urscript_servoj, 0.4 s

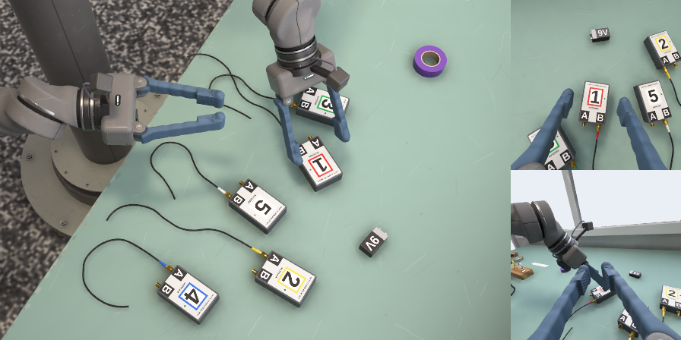R joints 6 20 -21 122 -139 44 -36, 538 -20 206, 66 75 -9, 75 -66 0, 20. L joints 78 34 -96 97 72 -72 -102, 642 108 78, 48 -13 -87, -27 -96 0, 74. Camera 952 -343 1081, -31 31 -90, 69 72 1
servoj([0.1086, 0.3480, -0.3585, 2.1294, -2.4241, 0.7599, -0.6323]) # right
rq_move(214) # right
servoj([1.3557, 0.5916, -1.6687, 1.6857, 1.2652, -1.2529, -1.7845]) # left
rq_move(102) # left

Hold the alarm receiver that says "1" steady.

servoj([1.3217, 0.5776, -1.6743, 1.6511, 1.2244, -1.2167, -1.7984]) # left
